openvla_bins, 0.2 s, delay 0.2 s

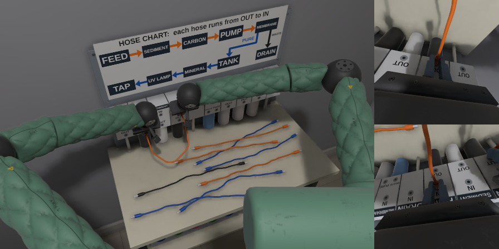R -27 -51 1225, -16 25 95, -93 27 -23, 12. L -176 34 1234, -13 35 93, -94 26 -23, 12. Camera 1827, -3 -70 -71

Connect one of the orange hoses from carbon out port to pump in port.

127 126 130 128 129 128 1 127 126 130 128 129 127 1
